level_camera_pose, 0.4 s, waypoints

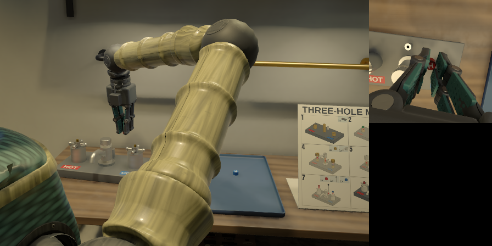R -189 385 1155, 4 99 13, 94 1 -35, 13. Base. Camera 536, 1 30 95, 100 -2 0
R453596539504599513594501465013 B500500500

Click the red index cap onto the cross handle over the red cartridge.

R417591531501600502588500453000
